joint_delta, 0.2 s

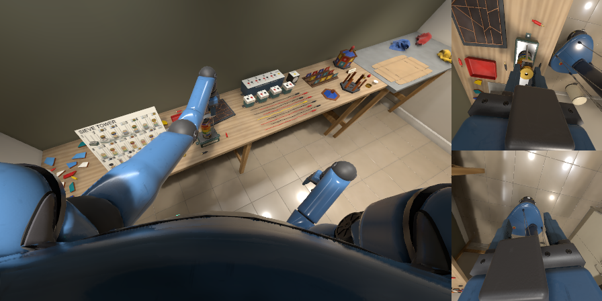R joints 40 -5 118 0 -113 0, 316 -416 168, 0 0 -100, -65 -76 0, 69. L joints -9 54 42 0 -97 -53, 707 112 260, 0 0 -100, -89 -46 0, 28. Torso joints 841. Base. Camera 96 3 909, 48 2 -87, 5 -100 0

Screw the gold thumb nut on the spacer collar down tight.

L500502496500502214493 B500500500
